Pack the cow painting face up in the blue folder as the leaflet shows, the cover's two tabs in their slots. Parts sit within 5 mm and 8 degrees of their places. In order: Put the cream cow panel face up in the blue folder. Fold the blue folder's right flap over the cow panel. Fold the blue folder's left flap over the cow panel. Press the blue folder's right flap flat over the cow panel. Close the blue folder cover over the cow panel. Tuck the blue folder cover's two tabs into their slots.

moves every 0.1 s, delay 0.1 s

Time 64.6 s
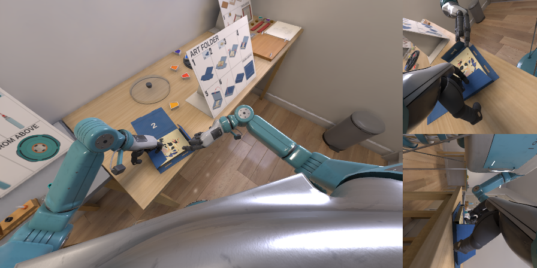C560 R489625315423560520452465419052t516501625i515592625m506544574e585602278 L449626299481597484429476434036t515489613i516419614m506456575e406601237

Li498484503
Li498483503
hold
Li498482502
R500501502
R500501503
Li499482502
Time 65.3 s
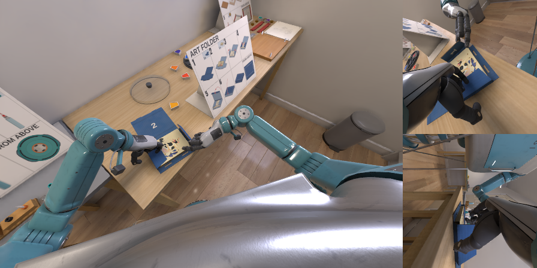C560 R489625316423560520452466419052t516501625i515592625m506544574e585602278 L449626299481597484429476434037t515489613i515419614m506456575e406601237

Li499482502
R499501501 Li499481502
hold
R499500501
R498497499
R496494498 Li499481502
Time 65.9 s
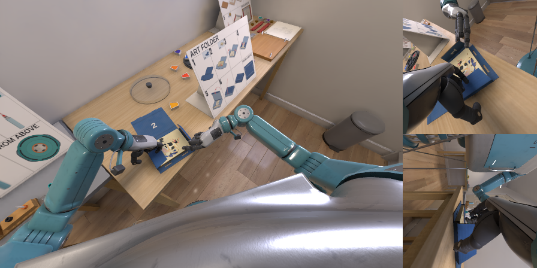C560 R489625316423560520452466419052t516501625i515592625m506544574e585602278 L449626299481597484429476434037t515489613i515418614m506456575e406601237

R494494497
R493495496 Li499480502
R492497495
R492498494
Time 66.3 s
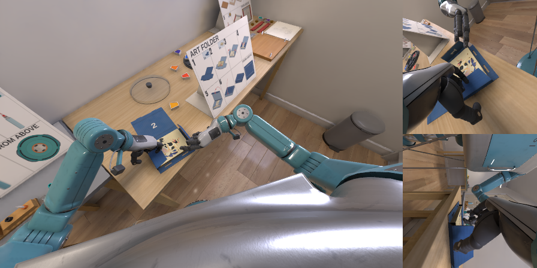C560 R487622314423560521452466419052t516501625i515592625m506544574e585602278 L449626299481597484429476434037t515489613i515418614m506456575e406601237

R491498495
R491499495
R492501496 Li498480501
R493502495
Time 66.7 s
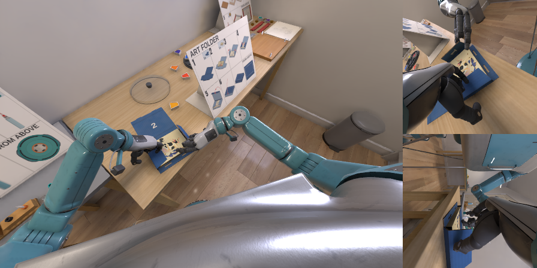C560 R484621312423560521452466419052t516501624i515592625m506544574e583603278 L449626299481597484429476434037t515489613i515418614m506456575e406601237

R493503496t500501500
R494504497t500502500
R494505498
R494505498t502503500
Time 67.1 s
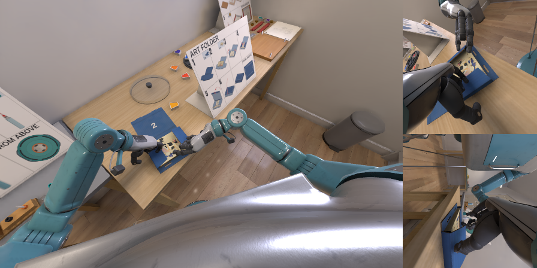C560 R481622310423560521452466419053t513500624i515592625m506544574e582604277 L449626299481597484429476434038t515489613i515416614m506456575e406601237

R495505498t504503500 Li499482502
R495506498500501499500 Li499483502
R493506496502504497500t506502501
R490506494505508495500 Li499484502
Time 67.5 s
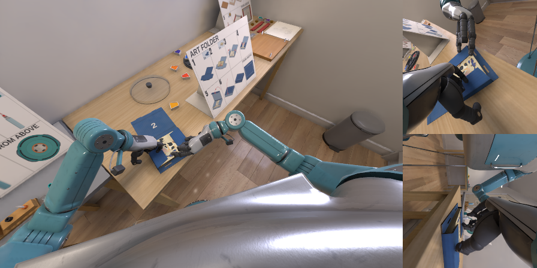C560 R480623309424561522451467419051t511502624i515592625m506544574e581604276 L449626299482597485429476434038t515489613i515415614m506456575e406601237

R489507493507511493500t508502501
R489507493507512493500t509502501 Li499485503
R490507494506512492500
R490507495506512492500t510503501 Li499486503
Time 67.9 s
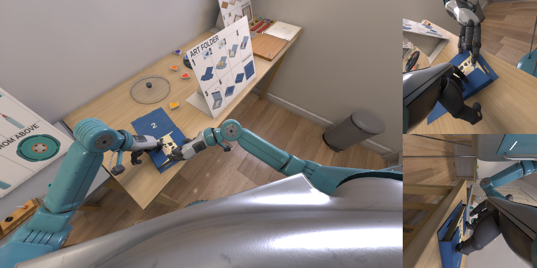C560 R476624307433564539437480425052t511501624i515592625m506544574e581606273 L449626299482597485429476434038t515489613i515415614m506456575e406601237

R491507495505512492500t511503501
R493507496504511492500t511504501
R494508498503510493500 Li499486503
R496508499502508495500t511504500
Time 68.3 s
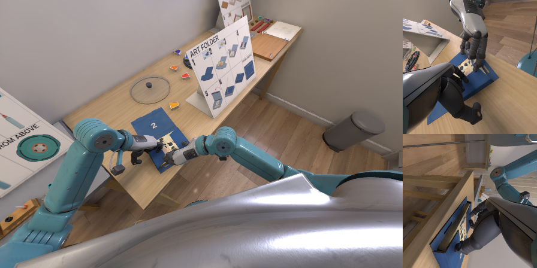C560 R473626306449566555424495435053t513500624i515592625m506544574e576609266 L449626299482597485429476434038t515489613i515416614m506456575e406601237

R498507499501505497500
Rt511505500 Li499487503
hold
hold
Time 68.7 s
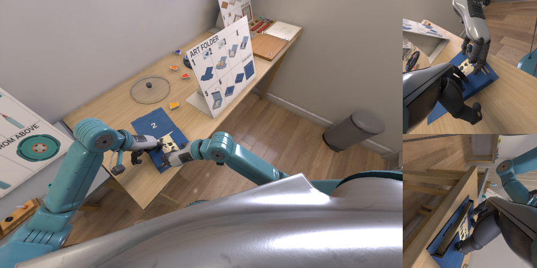C560 R472626305456566561420501440052t514501624i514592625m506544574e573611263 L449626299482597485429476434038t515489613i515416614m506456575e406601237

Rt511505501 L497511497
Ri502499501 L495510496
L494510495i499488503
L494510495
Li499492502
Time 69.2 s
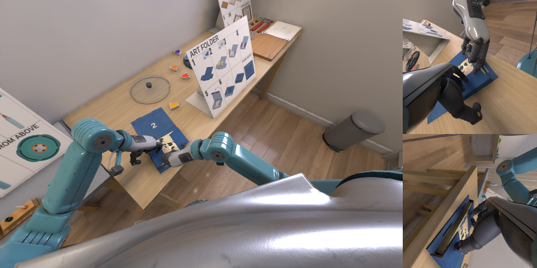C560 R472626305455566561420501440052t515501624i514592626m506544574e573611262 L448625299482597485429476434039t515489613i515413615m506456575e405601236

hold
L496511498i500496502
Ri502499500 Li500497502
Rt511505501 Li500498502
Ri503499500 L497508499i500500502
L499504501i500501502
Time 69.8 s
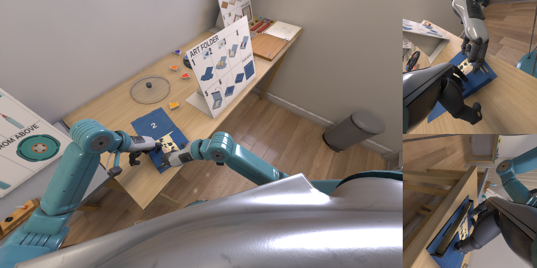C560 R472626305455566561420501440052t515501625i515592625m506544574e573611262 L448625298482597485429476434040t515489613i514411615m506456575e405601236

Rt511505500 L502500505i500502502
L505496510i501503501
L510495516
L515497521i500503498
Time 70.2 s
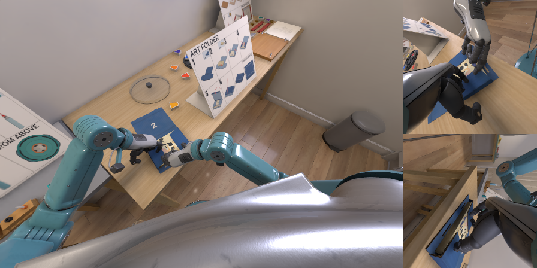C560 R472626305456566561420501441052t515501625i515592625m506544574e573611262 L449624300480596482429473435039t515489613i515414617m506456575e407601239

L514502519
L508508513i500502498
L503510506
L499508501e503503496
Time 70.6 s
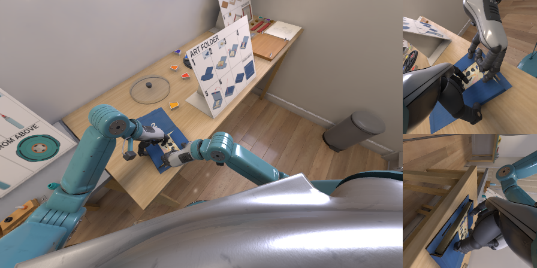C560 R472626305456566561420501441052t516501624i515592625m506544574e573611262 L454625307479596481430472435038t515489613i515417615m506456575e412600246

L497505498
L494503496
Ri501498501 L492503494
L491503494
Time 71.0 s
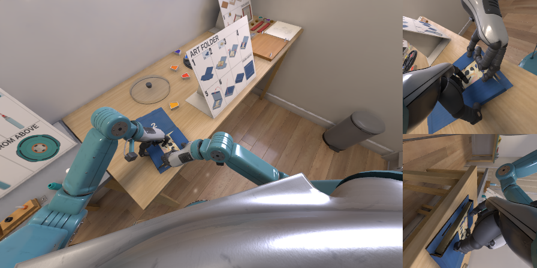C560 R472626305456566561420501441052t515501624i515592625m506544574e573611262 L453627306480596482429473435037t515489613i515417614m506456575e412601245

L493502495i500500501
Rt510506500
L499501500
Ri502498500 L503499504
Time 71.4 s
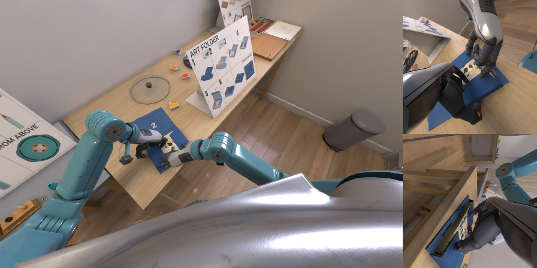C560 R472626305455566561420501440052t515501624i515592626m506544574e573611262 L451626305480596482429473434038t515489613i515415614m506456575e410601243

L504497505i500502501
L503497504i500501500
hold
hold
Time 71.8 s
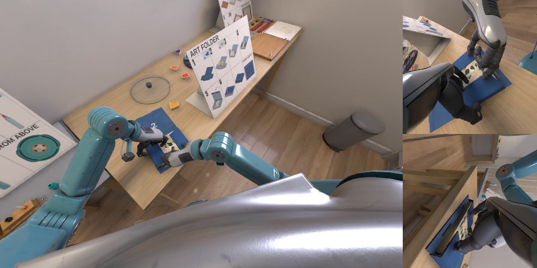C560 R472626305455566561420501440052t515501624i515592625m506544574e573611262 L453625306479596482430472435037t515489613i515417615m506456575e411601245

L500501500i500499500
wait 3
Rt509506501 L499501501
hold
Ri501497500
hold
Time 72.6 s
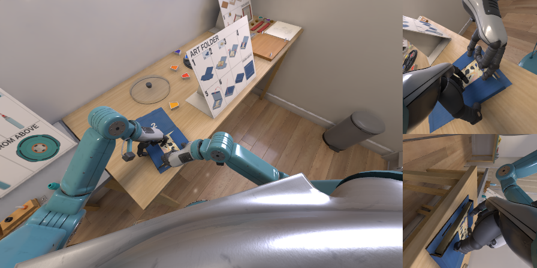C560 R472626305456566561420501441052t515501624i515592625m506544574e573611262 L453626306479596482430472435037t515489613i515417615m506456575e411601245

Ri502497500 L500501500
L500499500
R500509500i502497501 L500490501
R500510500499500498500 L498481503500498500500
L494482510500492500500
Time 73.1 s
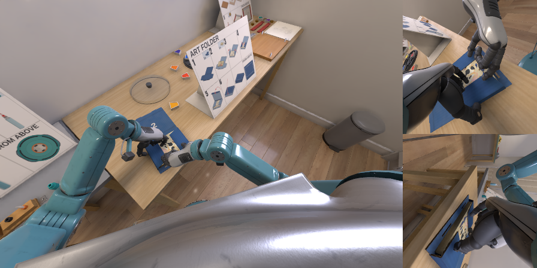C560 R472626305456565561419501441052t515501624i515592625m506544574e573611262 L453624306479596482430472435037t515489613i515417615m506456575e411600246

L490488518500486500500
R501510501t509507500i503498501 L487493523500483500500
L487495524500482499500
L487495524501481499500
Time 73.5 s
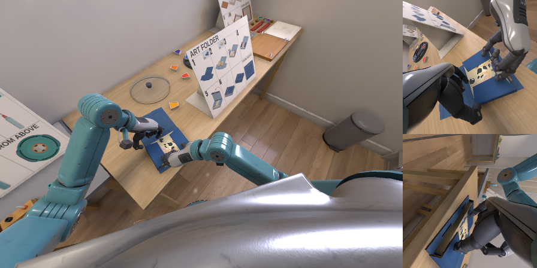C560 R472626305456565561420501440052t515501624i514592625m506544574e573611262 L449618312483596478442472424037t515489613i515417615m506456575e412598251

L486495523501481500500
L486495523501482500500
Ri504498501 L487495523501482500500
L487497523501482500500
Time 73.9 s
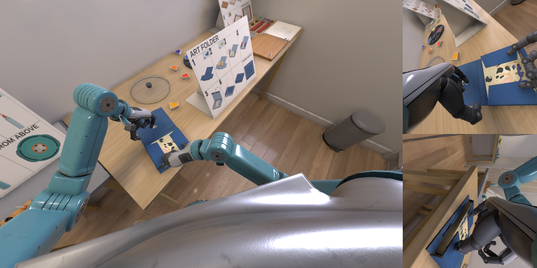C560 R472626305456565561420501440052t515501624i514592625m506544574e573611262 L444616322490596475464473411037t515489613i515417615m506456575e414596255

L487499524501482500500
Rt509507501 L488503525500481500500e503493512
L490506525500481501500e500490513
Ri504498500 L491509526500482501500e498488513
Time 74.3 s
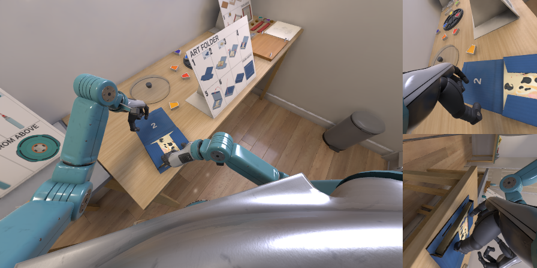C560 R472626305455565561420501440051t515502624i514592626m506544574e573611262 L439615331497596474489474404037t515489613i515417615m506456575e415594260

L491511527500482500500e498487514
Ri505498500 L491512527500482500500e500487514
L491512526500482500500e502486514
L492511523501484500500e505489513
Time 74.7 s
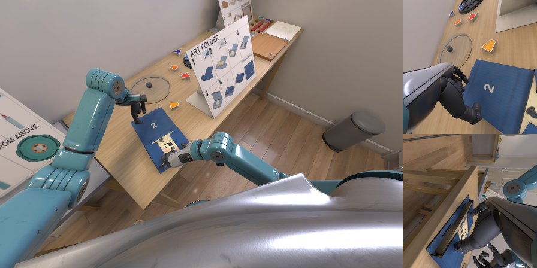C560 R472626305456565562419501441052t515502624i515592625m506544574e573611262 L436619342504596473515473405037t515489613i515417615m506456575e415588267

Ri504498501 L493509519501487500500
L495507514500491500500
L497504510500494500500
Rt509506501 L498502505501497500500
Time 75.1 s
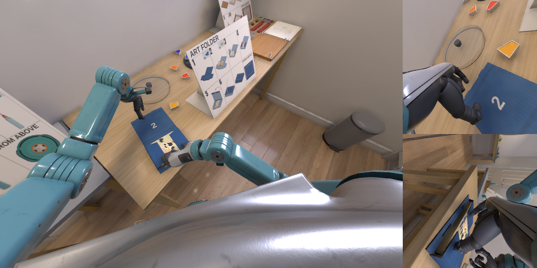C560 R472626305456565562419501441051t515502624i515592625m506544574e572611262 L434623350509596474533472410037t515489613i515417615m506456575e418584272

L499501502
hold
Ri504497501
hold
R500511500t509503500i505501501 L499505501t501495494i501505493
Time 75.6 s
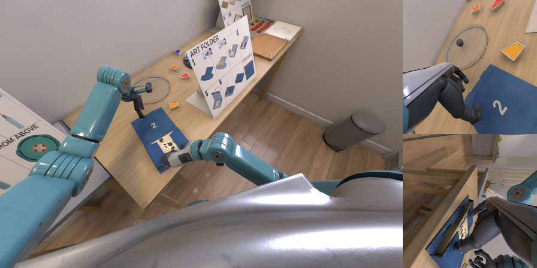C560 R472626305456565562419501441051t515502625i515592625m506544574e572611262 L433623351510596475535473410037t515489613i515417615m506456575e419584272

R499511499t509502500 L498512503
R498512499i505502501 L498517503t501496495i501504495
Ri505503501 L498518503t500497498i500503499
Rt509503501i505504501 L499517503m500500499
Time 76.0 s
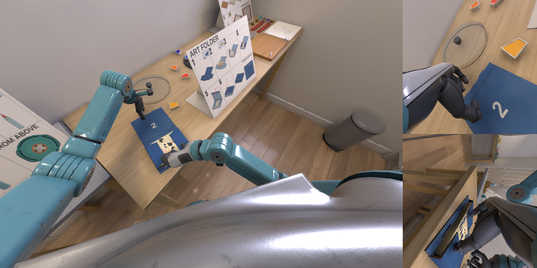C560 R471626305455565561420500441052t515500624i515590626m506544574e572611262 L433628352510596475535473410030t516484607i516422608m506456575e419584272

Rt509503501i505506500 L499515503t501492498i501508497m500500497
L500512501t500499499i500502499m500500499
Rt503504500i502504499 L502507498i500499500m500500501
Rt501510500i501496500m500500497 L503503495
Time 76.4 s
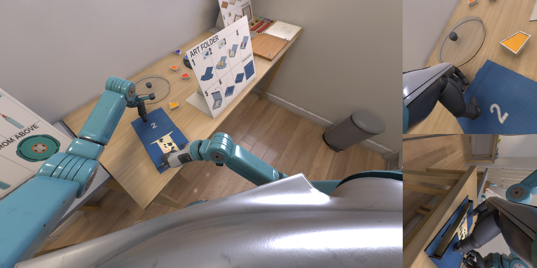C560 R471626305455565561420501441052t515500625i515591627m506544574e572611262 L433633353510596475535473410023t516480606i517428606m506456573e421585272

Rt501518500i501488500 L504502494
Rt502516501m500500497 L504501494
Rt503507501i503493501m500500497 L503499496i500500501
Rt504498500i503498500m500500497 L502497497
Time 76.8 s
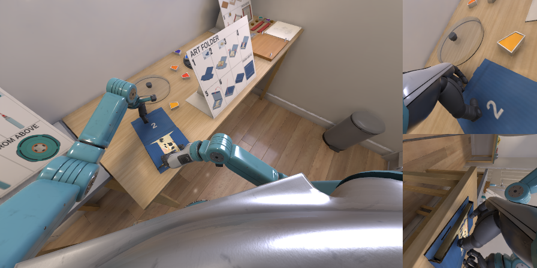C560 R471627304455566561420500440039t512511625i512587626m506544571e572611262 L434633351509597476535474410028t516482606i516422608m506456575e420587270

Rt504495500i503501500m500500497 L501493499i500504500
Rt504493500i503502500m500500497 L500489500i501506499
Rt504493500i503503500 L501487499i501507499
Rt504494500i503504500m501500500 L502485498i501507499
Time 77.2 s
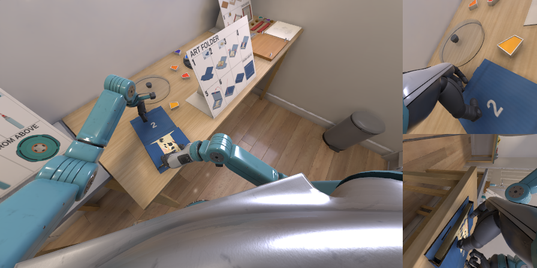C560 R471627304455566561420500440043t511508625i512588625m506544567e572611261 L435629351509596475535474410028t516482606i516421609m506456575e420586271

Rt504494500m500500502 L503481496
Ri503504500m500500503 L504477494i501508498e494494502
Rm500500503 L506475492i501508498e489492502
Rt504496500m500500503 L509473489i501509498e486489503
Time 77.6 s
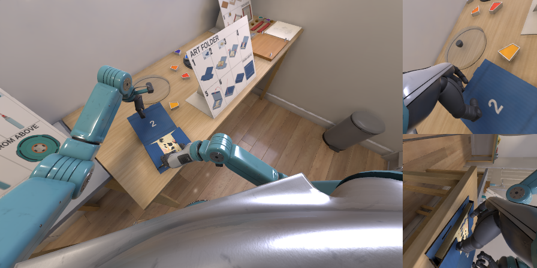C560 R471627304455566561420500440048t511504625i512590625m506544569e572611261 L435620349509597476536474410028t516482606i516422608m506456575e418585271

Ri503504501 L511472485e485489502
Rm500500502 L510478486i501509498e490492501
L507491491
Li501508498
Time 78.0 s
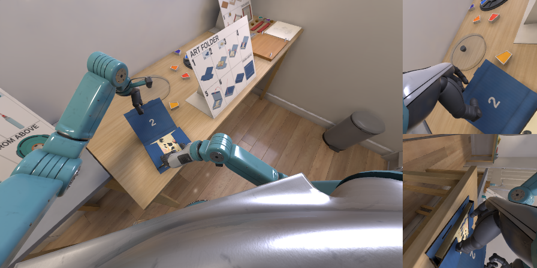C560 R471627305455566561420500441050t511502625i512591626m506544572e572611262 L439610345509597476536475410026t516482606i516425607m506456575e413580272

Rt504499500i504501500 L502503497i501507499
Rt504501500i504500500m500500499 Li501506500
Ri504499500m500500498
Ri504500500m500500497 Li500504501
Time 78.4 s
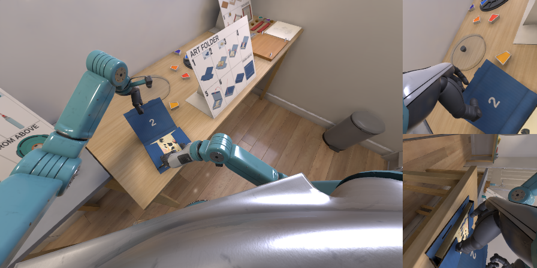C560 R471627305455566561420500441050t511502624i512591625m507544572e572611261 L439609345509597476536474410025t516482606i517427606m506456575e413580272

Rt504500500i504501500m500500498 L501505498t500503501i500500501
R501511501499500498500t504499501 L497510502498500500500t499507507i499498507
R502512501498500499500m500500501 L492516507t499507507i499497508
R502512501t504499500i503502501m500500502 L488522512i499496508
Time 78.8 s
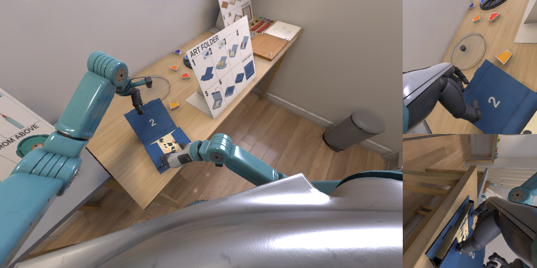C560 R471627305455565561419499441051t510502624i512591625m507544570e572611262 L438611346509596475536473411032t515486610i515421611m506456575e413580272

L487525514i500497505
Rt506498500 L489526513501500500500i500496500
Rm500500501 L492527510502500500500i500498498
L496529504503500501500
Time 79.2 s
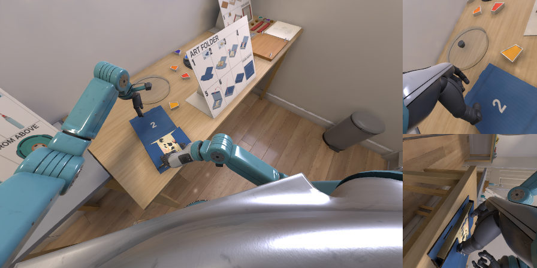C560 R471627305454565560419498441051t509502624i512592625m507544571e573611261 L433621351510596475536473411037t515489613i515418616m506456575e414580273

Ri504502500m500500501 L499527500503500501500
L502519497i500500499
L503510495
Rm500500501 L505505493501500500500
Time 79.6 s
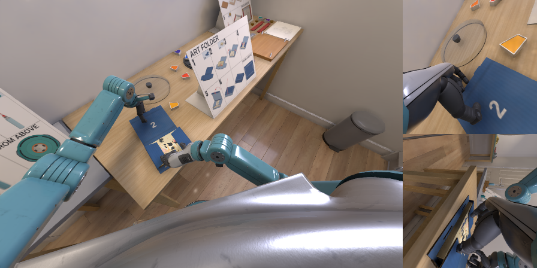C560 R471627305454565560419498441051t509502624i512592625m507544572e573611261 L433631351509597478536476410037t515489613i515417614m506456575e415584270

L506504492503500501500
L506505492508500504500
L505507493513500505500
L504508494515500506500
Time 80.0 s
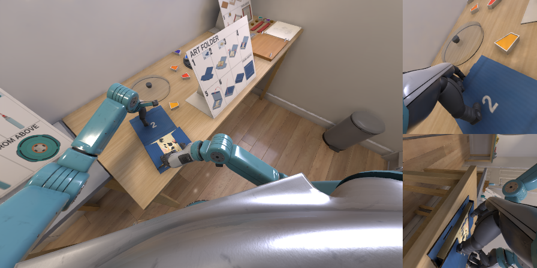C560 R471627305454565560419498441051t509502624i512592625m506544573e573611261 L435632348505599486537485408038t515489613i515416614m506456575e414588266

L504510494515500506500
L504510494514500506500t501502502
L504510494513500505500t502503503i501506499e494511481
L504508494510500504500t503505504i501508499e495509485
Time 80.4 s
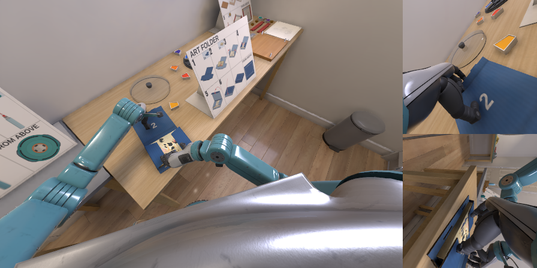C560 R471627305454565560419498441052t509501624i512592625m506544573e573611262 L436633347498600504538505408036t513485610i514412615m506456575e412593259

L503506495508501503500i501508498
Lt504509505i501509498
Lt505511505i501510497
Lt505513505
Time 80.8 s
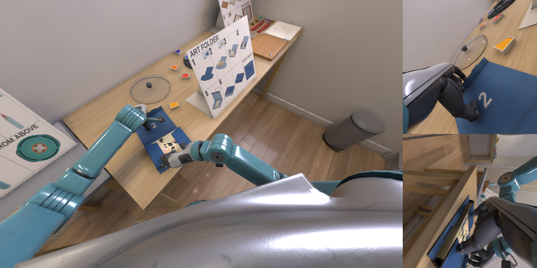C560 R471627305454565560419498441052t509501624i512592625m506544573e573611261 L437632346495599511537512408033t513483611i515413616m506456575e410595255

L502508498t505514505i501511497
Lt505515505i501511497
Lt504516504i501510496
Li501510496
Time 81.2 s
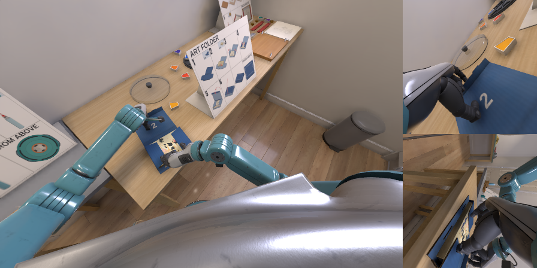C560 R471627305454565560419498441052t509501624i512592625m506544573e573611261 L436632347495599512537513408033t514484612i515416615m506456575e410595255

Lt505517503
hold
Lt505517502
L504510495
L504510494t505517501
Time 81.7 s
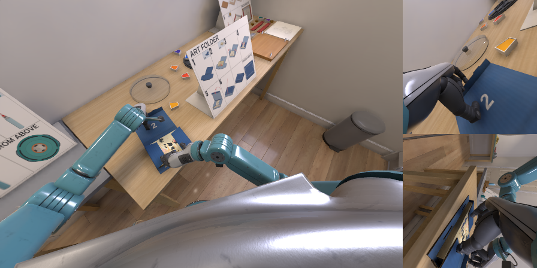C560 R471627305454565560419498441052t509501624i512592625m506544573e573611261 L436631347495599512537513408034t514486613i515418614m506456575e410595255

L505509492501499500500
L506507491500499500500t505517500i501508498
L507506491499500500500t505515500
L507506491497500499500i502509499
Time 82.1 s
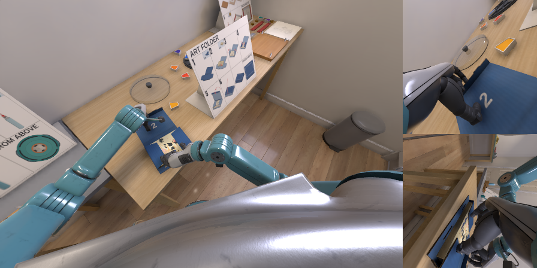C560 R471627304454565560419498441052t509501624i512592625m506544573e573611261 L437631346495599511538512408040t516491613i515417613m506456575e410595255

L507506492495500498500t503509499
L506506493495500498500
L505506494496501498500t499502499i501510499
Lt497492501
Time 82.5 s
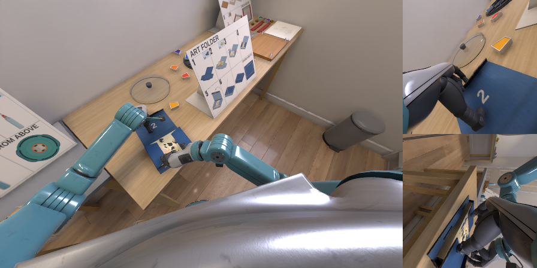C560 R471627305454565560419498441052t509501624i512592625m506544573e573611261 L438631344497600506538507408051t519501612i515415613m506456575e411595256

Lt497490502i502513500
Lt497490501
Li502514499
L503506497497500499500
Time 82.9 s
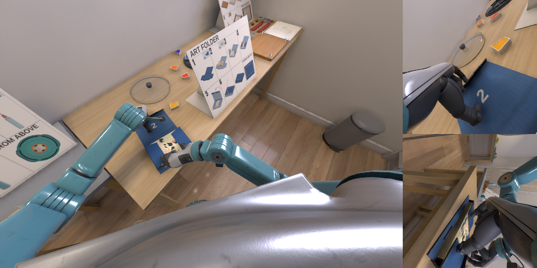C560 R471627305454565560419498441052t509501624i512592625m506544573e573611261 L439631343498600506538506408040t515491613i515414614m506456575e411595256

Lt500499500i502515499
hold
L502503497497501499500i503516499
L502497498495501499500
